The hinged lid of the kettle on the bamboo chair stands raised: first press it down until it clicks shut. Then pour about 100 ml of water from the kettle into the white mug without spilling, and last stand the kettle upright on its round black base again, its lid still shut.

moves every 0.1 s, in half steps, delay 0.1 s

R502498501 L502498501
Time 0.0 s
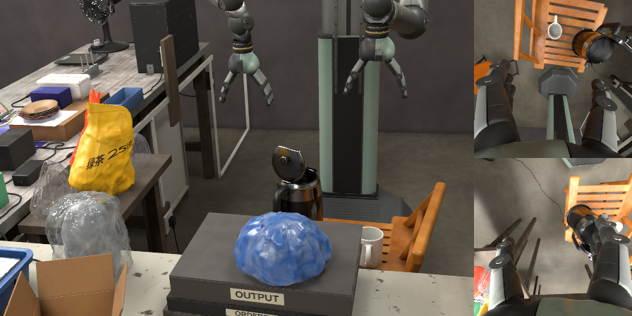C524 R498642688500600500597500476126t500425645i523574647m500574647r477574647e459555746 L586625638500600500403500524126t500576645i523426647m500426647r477426647e629597712

Rt500507503i500496502m500496502r500496502
Rt500532510i500481507m500481507r500481507
Rt500566508i500458510m500458510r500458510
Rt500592493i500447508m500447508r500447508
Rt500592475i500451502m500451502r500451502
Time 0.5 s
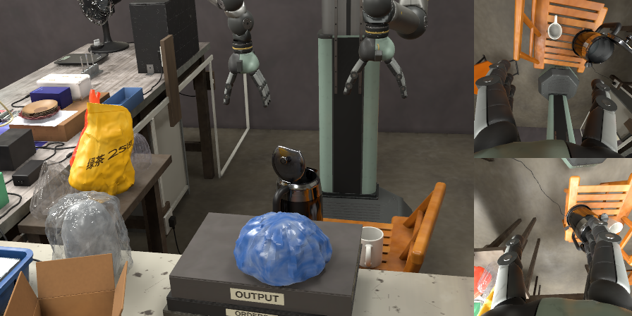C524 R498642688500600500597500476070t500461655i523549655m500549655r477549655e459555746 L586625638500600500403500524126t500576645i523426647m500426647r477426647e629597711

Rt500565473i500469499m500469499r500469499
Rt500536479
Rt500524483m500484498
Rt500515491m500486499
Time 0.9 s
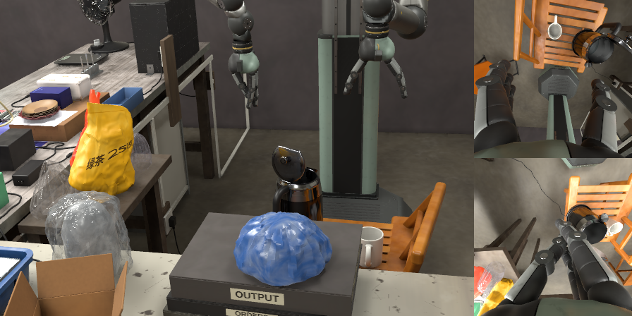C524 R498642688500600500597500476000t500519644i523511656m500530658r477511656e459555746 L586625638500600500403500524126t500576645i523426647m500426647r477426647e629597711

Rt500487505
Rt500490504
hold
Rt500490504
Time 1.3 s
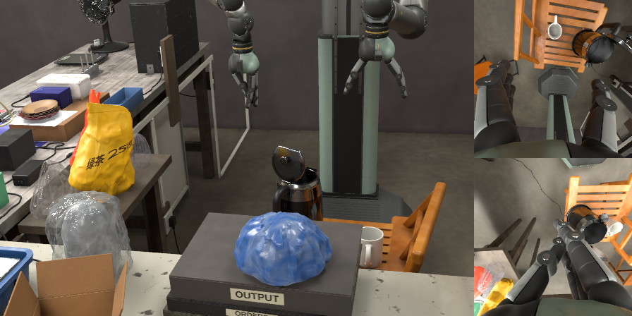C524 R498642688500600500597500476000t500512648i523510656m500525658r477510656e459555746 L586625638500600500403500524126t500576645i523426647m500426647r477426647e629597711

Rt500485504
Rt500482505
Rt500483504
Rt500480504
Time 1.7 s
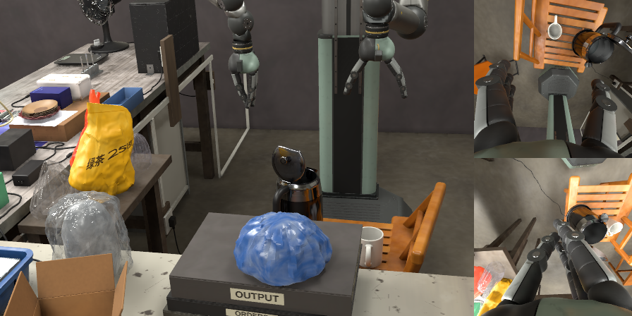C524 R498642688500600500597500476002t500497652i523510656m500517657r477510656e459555746 L586625638500600500403500524126t500576645i523426647m500426647r477426647e629597711

Rt500479503
Rt500478502
Rt500478500
Rt500477499
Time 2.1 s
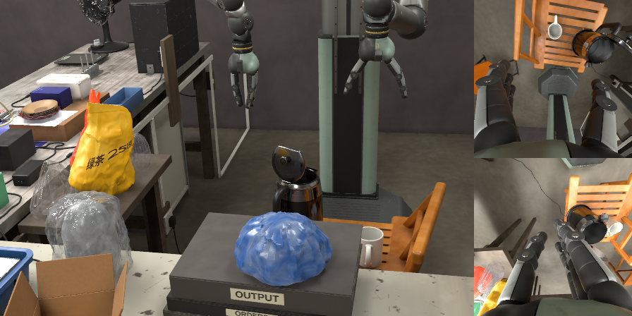C524 R498642688500600500597500476026t500472655i523510656m500516657r477510656e459555746 L586625638500600500403500524126t500576645i523426647m500426647r477426647e629597711

Rt500477498
Rt500476496
Rt500477495
R505496503t500478494
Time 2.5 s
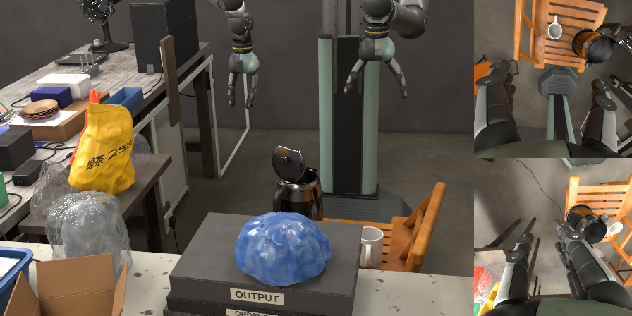C524 R498642688500600500597500476048t500450653i523510656m500516657r477510656e459555746 L586625638500600500403500524126t500576645i523426647m500426647r477426647e629597711

Rt500478492
Rt500483494
hold
hold
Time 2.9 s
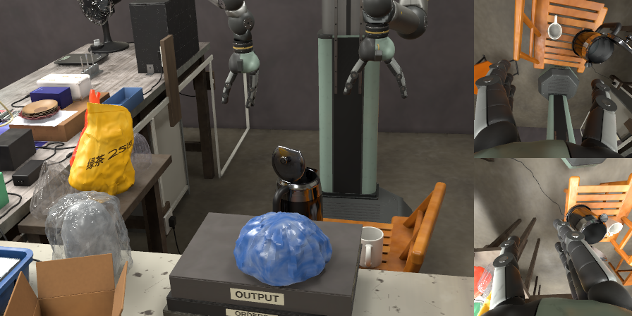C524 R499641688500600500597500476071t500427646i523510656m500516657r477510656e459555746 L586625638500600500403500524126t500576645i523426647m500426647r477426647e629597711

R503500495494496499500 L506502497497498501500
R503504486488492498500e493492510 L508508489495498502500
R504508475481486497500t500499499 L511512483493498501500
R502510467476482494500 L514516478493496501500
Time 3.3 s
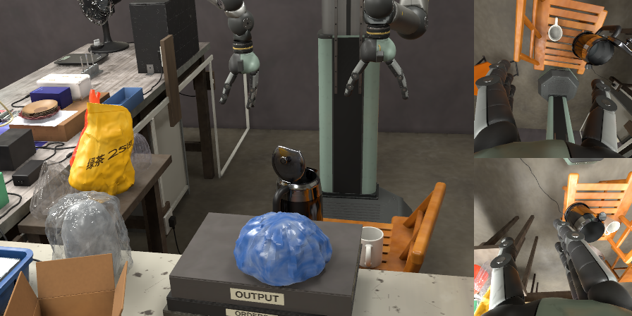C524 R499643684502600492598497483074t500424645i523510656m500516657r477510656e458554748 L587627635500600497403501523126t500576645i523426647m500426647r477426647e630597712

R504512463474480493500 L515520472490494501500
R503510461472480494500 L517522468487494502500
R505510462470480493500t500499500 L519524465486494501500
R507510463470480493500 L518526462486494501500
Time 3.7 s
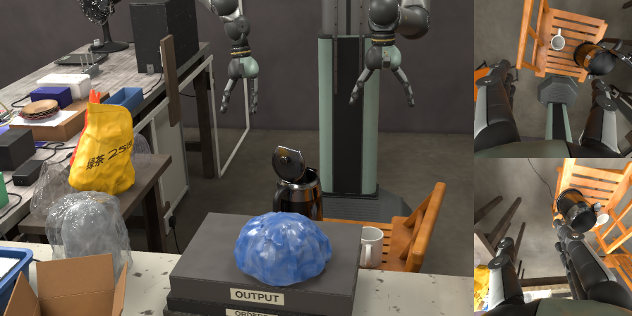C524 R500645675510596473599489499075t500423644i523510656m500516657r477510656e455555755 L591632628499599489402501518126t500576645i523426647m500426647r477426647e632598712

R506510460470480493500 L519526460485492503500
R507512458472480494500 L519524460485492503500
R506516460472480494500 L519526460484494500500
R506516460470480493500 L520526459484494500500
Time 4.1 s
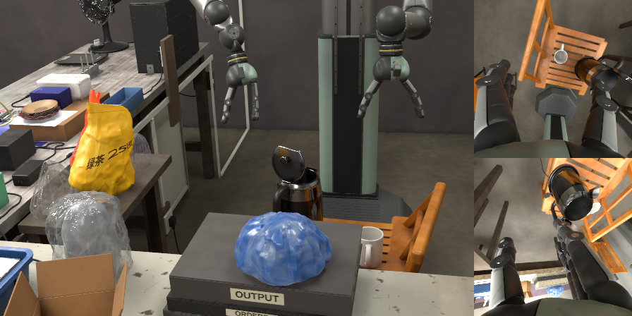C524 R501648667519589458598486515076t500422644i523510656m500516657r477510656e455557760 L594637620499598479401502513126t500576645i523426647m500426647r477426647e633598711

R504514459470480493500 L521526461485492503500
R506514460470478493500 L520524463485492503500
R506516460470478493500 L517526464485494503500
R506516460470480493500 L518526462485494503500
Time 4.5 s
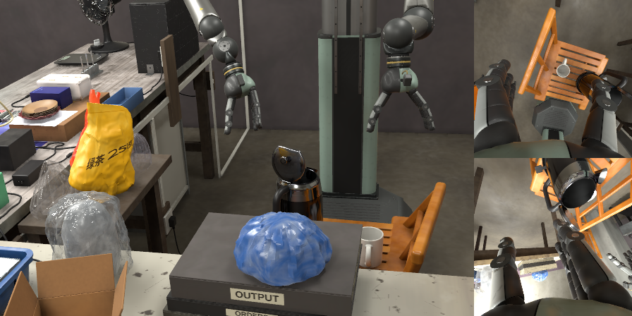C524 R502651657531577444593486533076t500422644i523510656m500516657r477509656e456562761 L598643611499595469400502508126t500576645i523426647m500426647r477426647e634598711

R506514460472480494500 L518526462486492501500
R506512460472480494500 L519524460486492501500
R503514461472480494500 L518524462486494501500
R502514462472482494500 L514524466486494501500
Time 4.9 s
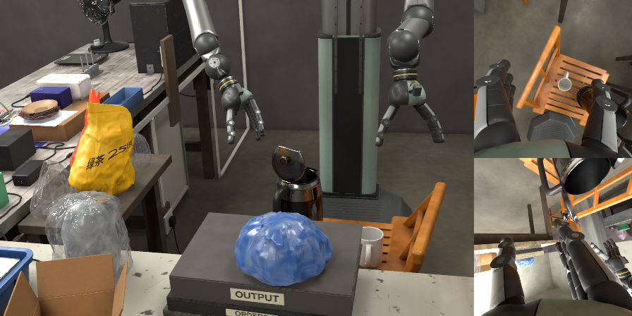C524 R503655648545562435586491550076t500422644i523510656m500516657r477509656e461568757 L602649601500591459400501502126t500576645i523426647m500426647r477426647e633597709

R502512462473482495500 L512520473487494502500
R503512465475482496500 L511514479490496501500
R503508470480486496500 L509508484493498501500
R504504480486492497500 L508506489495498502500
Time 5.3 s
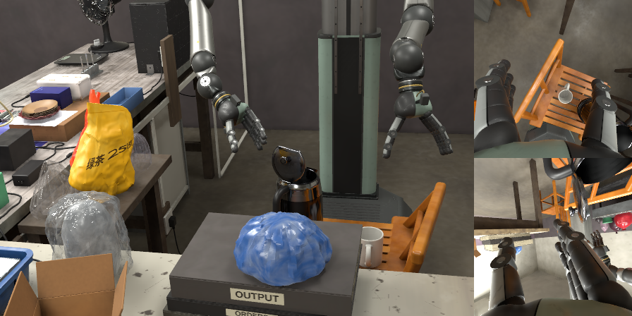C524 R503658639556546432578498563076t500422644i523510656m500516657r477509656e469574749 L604654595501588452400500499126t500576645i523426647m500426647r477426647e633596708

R504500493492496498500 L505502496497498501500
R503498499
R501498503
L504498502
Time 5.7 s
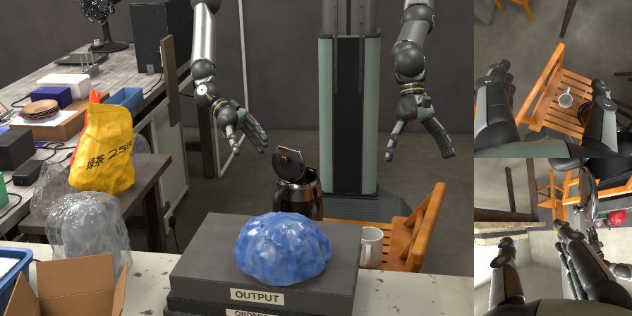C524 R504658637559542431576500565076t500422644i523510656m500516657r477509656e471575747 L604654594501587450400500498126t500576645i523426647m500426647r477426647e633596708

hold
R502498501
L504498502
hold
L504498502
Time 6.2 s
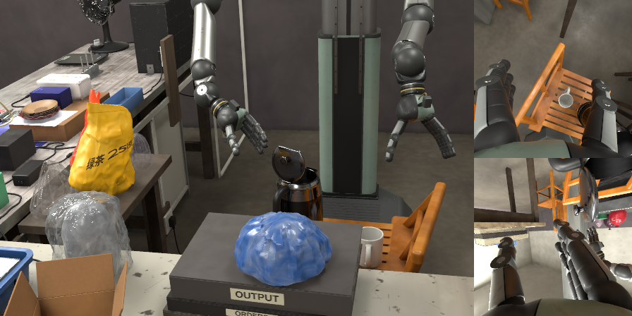C524 R504658637559542431576500565076t500422644i523510656m500516657r477509656e471576747 L605654594501587450400500498126t500576645i523426647m500426647r477426647e633596708

hold
L504498502
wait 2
L501496503
Re498500495 Le505504496
hold
